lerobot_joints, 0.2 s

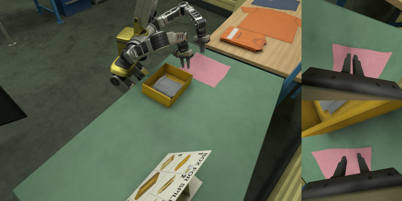R joints 133 16 -115 113 -73 71 14, 396 -44 867, 31 -10 -95, -90 28 -32, 32. L joints 116 52 -105 109 -85 76 -50, 473 196 864, 31 -10 -95, 90 -28 32, 8. Torso joints 216. Base. Camera 498 -1046 1622, -22 61 -76, 93 36 2
{"right_j1.pos": 133.1, "right_j2.pos": 16.2, "right_j3.pos": -114.9, "right_j4.pos": 112.8, "right_j5.pos": -73.1, "right_j6.pos": 71.4, "right_j7.pos": 14.1, "right_grip.pos": 29, "left_j1.pos": 116.4, "left_j2.pos": 51.5, "left_j3.pos": -105.1, "left_j4.pos": 109.4, "left_j5.pos": -84.6, "left_j6.pos": 75.6, "left_j7.pos": -50.1, "left_grip.pos": 7, "t1.pos": 216.1, "forward.pos": 0.0, "left.pos": 0.0, "turn_left.pos": 0.0}

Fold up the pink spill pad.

{"right_j1.pos": 129.4, "right_j2.pos": 18.7, "right_j3.pos": -115.2, "right_j4.pos": 104.5, "right_j5.pos": -69.2, "right_j6.pos": 73.9, "right_j7.pos": 3.8, "right_grip.pos": 37, "left_j1.pos": 115.8, "left_j2.pos": 42.9, "left_j3.pos": -105.9, "left_j4.pos": 96.2, "left_j5.pos": -78.9, "left_j6.pos": 78.9, "left_j7.pos": -56.3, "left_grip.pos": 37, "t1.pos": 216.9, "forward.pos": 0.0, "left.pos": -0.1, "turn_left.pos": 0.0}
